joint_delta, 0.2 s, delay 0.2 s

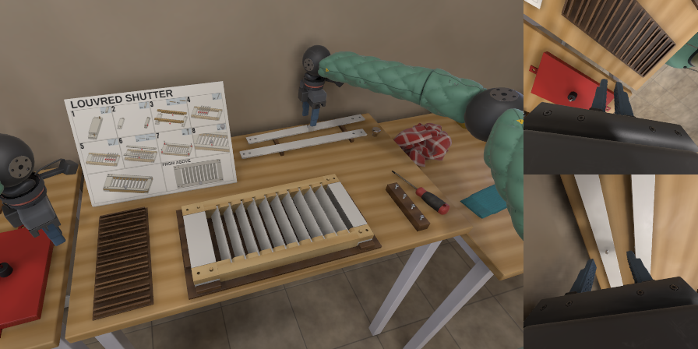R joints 96 29 -103 60 -80 84 118, 1017 -250 68, 0 0 -100, -100 -3 0, 56. L joints 127 75 -123 115 99 -89 150, 648 481 162, 0 0 -100, -92 -38 0, 14. Torso joints 598. Base. Camera 139 193 736, 68 -21 -70, -29 -96 1

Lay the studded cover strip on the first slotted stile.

R479499497494492480496500 B500500500
